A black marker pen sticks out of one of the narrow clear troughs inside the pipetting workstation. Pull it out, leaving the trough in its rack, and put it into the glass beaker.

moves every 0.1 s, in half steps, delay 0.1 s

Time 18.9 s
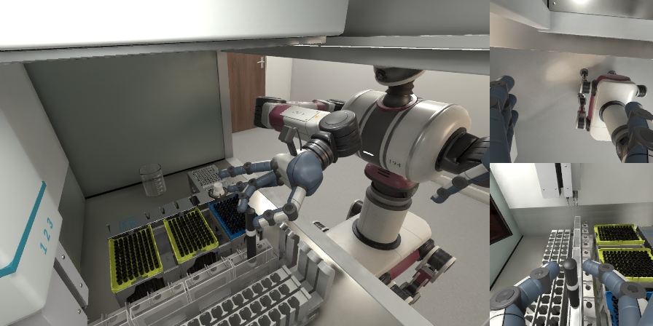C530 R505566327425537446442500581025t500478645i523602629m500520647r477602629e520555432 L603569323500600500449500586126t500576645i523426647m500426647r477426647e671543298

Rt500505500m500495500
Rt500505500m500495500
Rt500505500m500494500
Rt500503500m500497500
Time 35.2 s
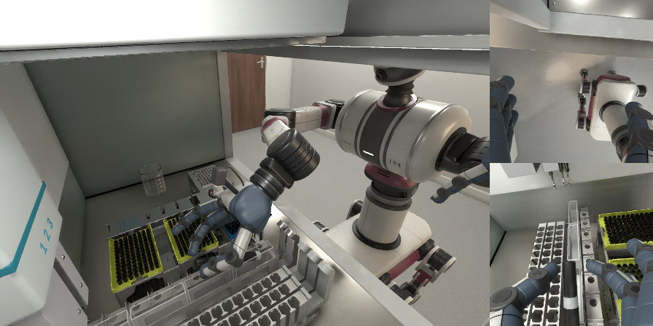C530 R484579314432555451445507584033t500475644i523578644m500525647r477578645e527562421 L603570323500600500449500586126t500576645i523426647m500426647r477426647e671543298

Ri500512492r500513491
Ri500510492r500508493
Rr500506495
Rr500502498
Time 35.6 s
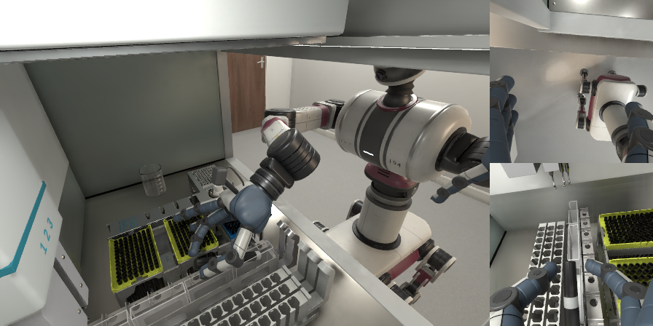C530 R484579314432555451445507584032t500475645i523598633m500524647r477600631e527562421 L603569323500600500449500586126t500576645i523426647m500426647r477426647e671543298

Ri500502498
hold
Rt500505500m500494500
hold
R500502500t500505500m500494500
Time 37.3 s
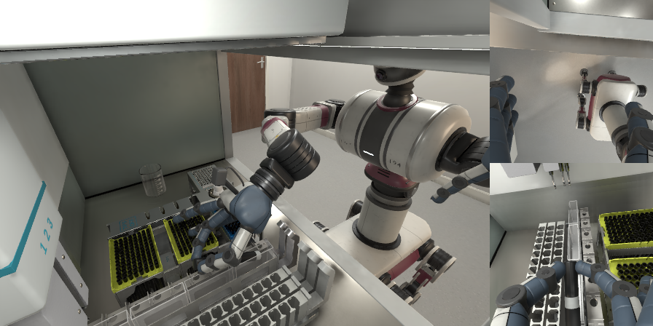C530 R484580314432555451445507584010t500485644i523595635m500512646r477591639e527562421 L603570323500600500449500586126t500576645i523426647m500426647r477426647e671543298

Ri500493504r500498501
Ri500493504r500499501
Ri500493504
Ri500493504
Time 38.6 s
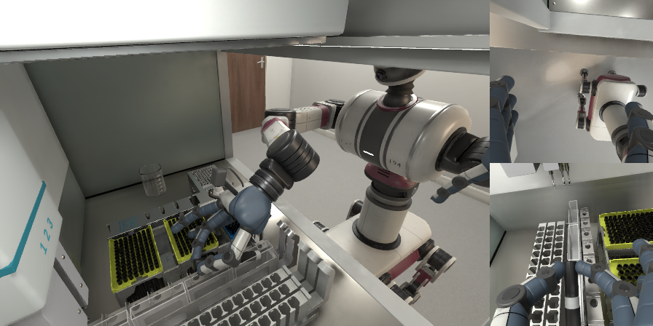C530 R484580314432555451445507584010t500485644i523578645m500512646r477588641e527562421 L603570323500600500449500586126t500576645i523426647m500426647r477426647e671543298

hold
hold
hold
Ri500495501
Ri500486505r500503498
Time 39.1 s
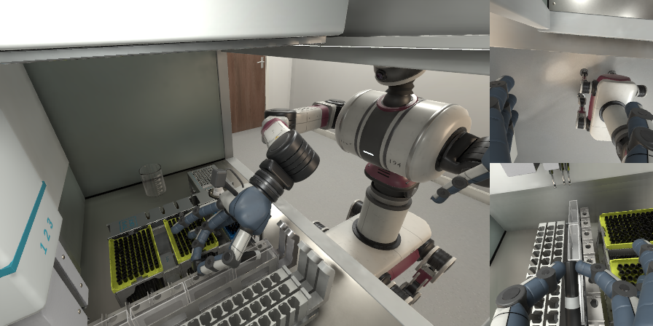C530 R484580314432555451445507584010t500485644i523578645m500512646r477588641e527562421 L603570323500600500449500586126t500576645i523426647m500426647r477426647e671543298

Ri500484505r500494504
Ri500484504r500485508
Ri500484503
Ri500484503r500485507
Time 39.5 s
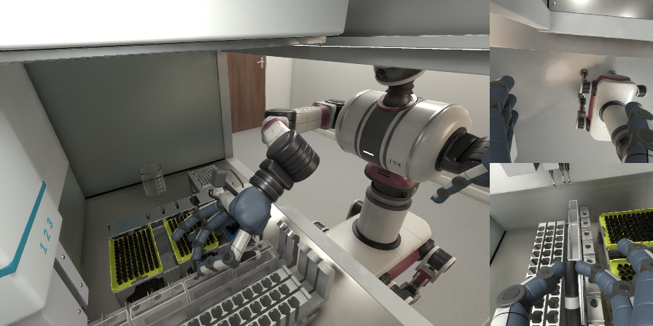C530 R484580314432555451445507584010t500485644i523560650m500512646r477580645e527562421 L603570323500600500449500586126t500576645i523426647m500426647r477426647e671543298

Ri500484502r500484506
Ri500484501r500484505
Ri500487500r500484505
Ri500490499r500484503
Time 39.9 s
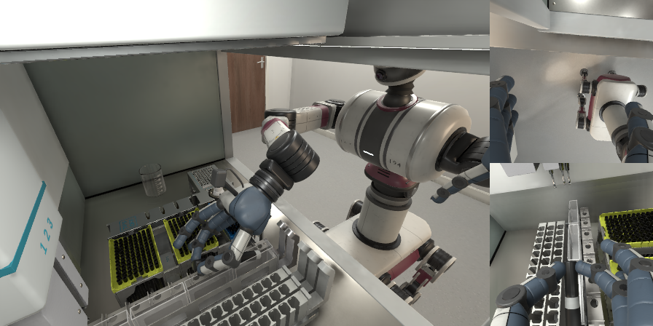C530 R484580314432555451445507584010t500485644i523542652m500512646r477562653e527562421 L603570323500600500449500586126t500576645i523426647m500426647r477426647e671543298

hold
hold
Ri500495498r500506498
Ri500495498r500501499
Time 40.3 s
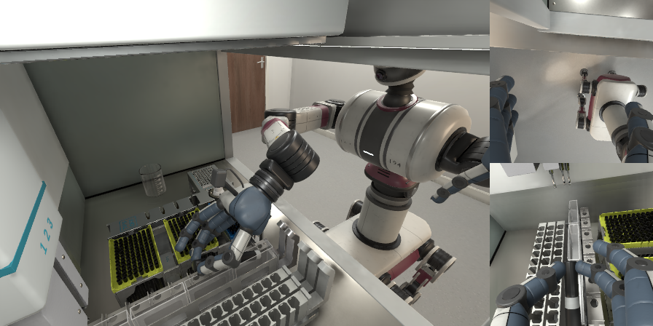C530 R484580314432555451445507584010t500485644i523534651m500512646r477548655e527562421 L603570323500600500449500586126t500576645i523426647m500426647r477426647e671543298

Ri500495498r500499499
Ri500495498r500495500
Ri500495498r500495500
Ri500496498r500495500
Rr500495499
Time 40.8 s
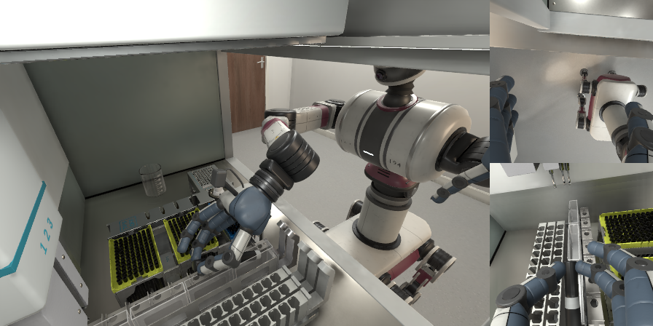C530 R484580314432555451445507584010t500485644i523527648m500512646r477548654e527562421 L603570323500600500449500586126t500576645i523426647m500426647r477426647e671543298

hold
hold
R498502499
R497504497
R497504497
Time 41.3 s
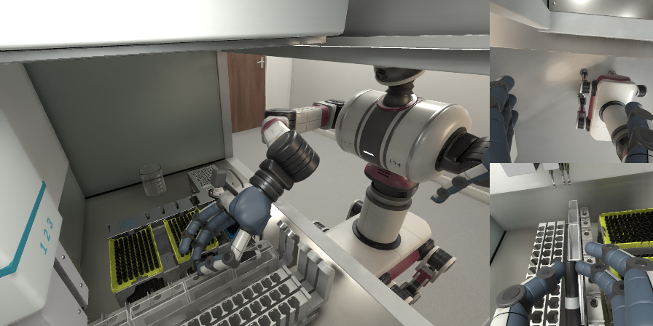C530 R483580314432555451445507584010t500485644i523525647m500512646r477542653e527562421 L603569323500600500449500586126t500576645i523426647m500426647r477426647e671543298

R497504497501500498500
R496506499
R498506499501502498500
R498506499
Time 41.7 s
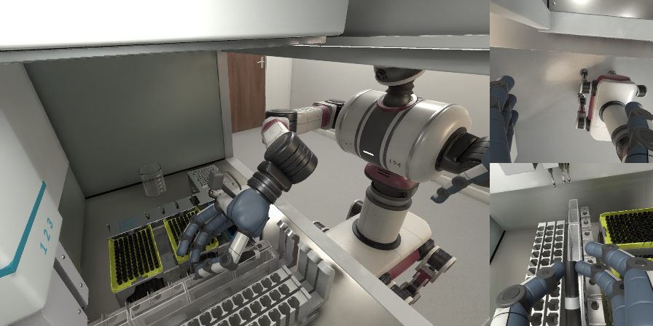C530 R483581313432555451446507584010t500485644i523525647m500512646r477542653e528562420 L603569323500600500449500586126t500576645i523426647m500426647r477426647e671543298

R499506497
R499506497
R501506498501500498500
R501506498
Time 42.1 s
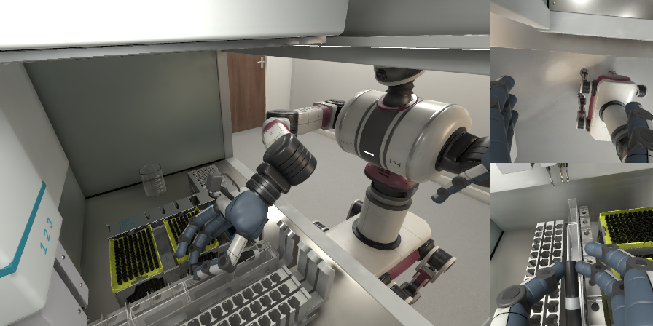C530 R482582313432556452446508584010t500485644i523525647m500512646r477542653e528562419 L603570324500600500449500586126t500576645i523426647m500426647r477426647e671543298

R499508497501500498500
R498508499
R498508499501500498500
R498508499
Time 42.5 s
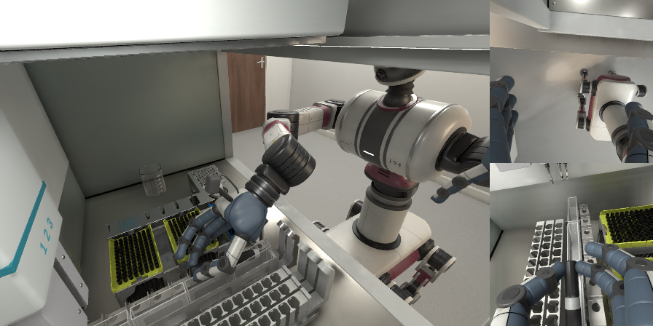C530 R482582313433556452446508584010t500485644i523525647m500512646r477542653e529563419 L603570323500600500449500586126t500576645i523426647m500426647r477426647e671543298

R499508497503500499500
hold
R500506500
R500506500501500498500
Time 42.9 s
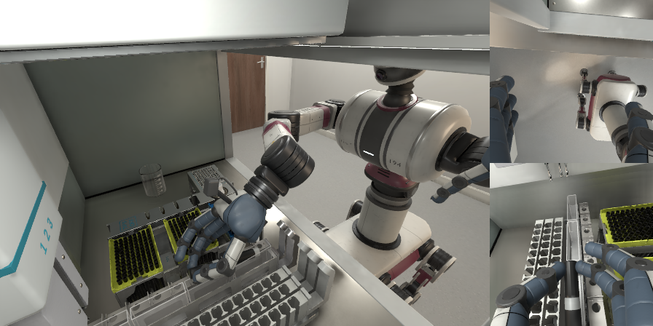C530 R482583313433557453447508584010t500485644i523525647m500512646r477542653e529563418 L603570324500600500449500586126t500576645i523426647m500426647r477426647e671543298

hold
hold
R500506500
R499508497
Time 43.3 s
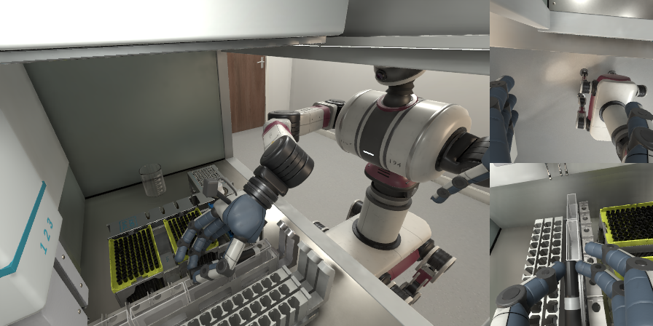C530 R482584313434558453447508584010t500485644i523525647m500512646r477542653e529563418 L603570323500600500449500586126t500576645i523426647m500426647r477426647e671543298

hold
R501508498501502498500
R501508498
R499508497
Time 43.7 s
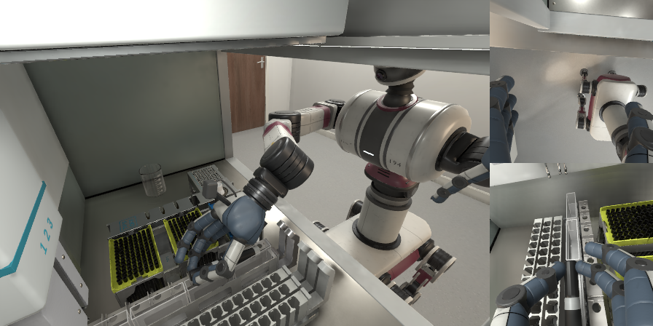C530 R482584312434558453448508585010t500485644i523525647m500512646r477542653e530563418 L603569324500600500449500586126t500576645i523426647m500426647r477426647e671543298

R499508497
R499510497
R501510498
R501510498
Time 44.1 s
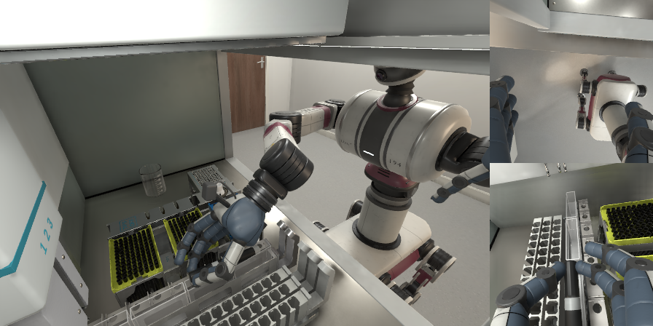C530 R481585312434559453448508585010t500485644i523525647m500512646r477542653e530563417 L603569324500600500449500586126t500576645i523426647m500426647r477426647e671543298

R499510497
R499510497
hold
R500508500
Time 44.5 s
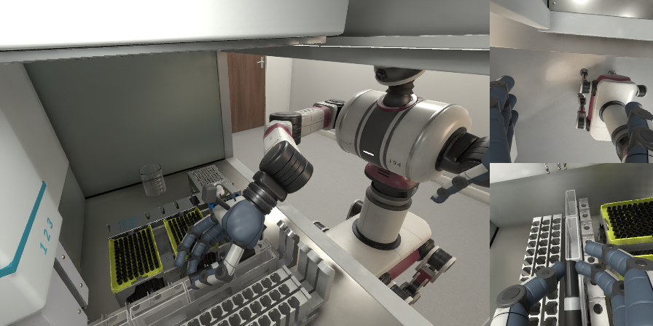C530 R481586312434559453448508585010t500485644i523525647m500512646r477542653e530564417 L603570324500600500449500586126t500576645i523426647m500426647r477426647e671543298

hold
hold
hold
R500506500
R501508498500502500500
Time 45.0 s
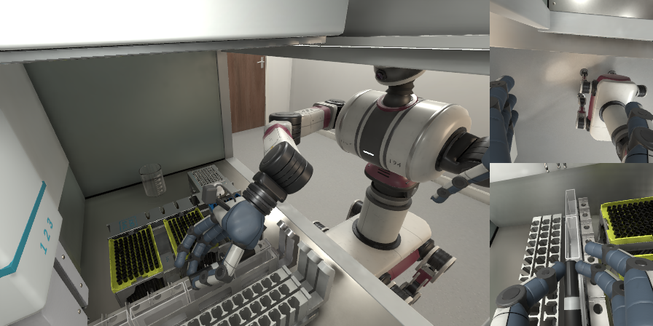C530 R481586312434559453448508585010t500485644i523525647m500512646r477542653e530564417 L603569324500600500449500586126t500576645i523426647m500426647r477426647e671543298

hold
R500508500
hold
hold
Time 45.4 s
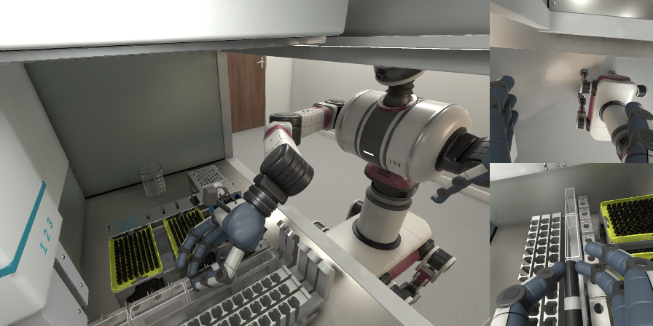C530 R481587312433559454448508585009t500485644i523525647m500512646r477542653e531564417 L603569324500600500449500586126t500576645i523426647m500426647r477426647e671543298

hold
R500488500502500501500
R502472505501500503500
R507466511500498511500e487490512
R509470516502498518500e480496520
